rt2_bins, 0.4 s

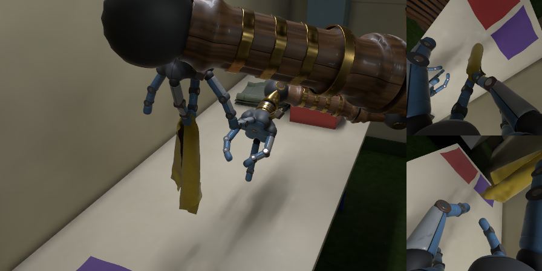R 553 -70 215, 9 88 -46, 100 -8 6, 37, tips 0 -27 179, 146 0 158, 0 30 180, -146 0 157. L 600 132 440, 0 0 -100, -6 100 0, 0, tips 0 9 182, 116 0 177, 1 -10 183, -115 0 177. Base. Camera 136 910 870, 42 -77 -47, -89 -46 -4

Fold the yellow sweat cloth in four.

0 138 172 135 169 131 111 228 128 131 127 128 127 128 128 124 126 129 128 128 128 128 128 128 128 128 255 128 128 128 128 128 128 128 128 128 128 128 128 128 128 128
